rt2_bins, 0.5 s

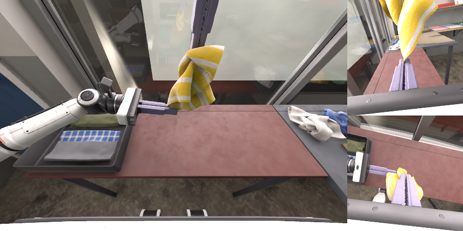R 438 -53 1187, 20 2 -98, 6 -100 0, 3. L 423 -1 996, 0 -99 -16, -100 0 0, 2. Base. Head 0 49. Camera 148 0 1281, 66 0 -75, 0 -100 0

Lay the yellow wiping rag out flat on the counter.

0 126 112 113 155 141 71 255 127 164 143 180 128 127 255 128 128 128 128 128
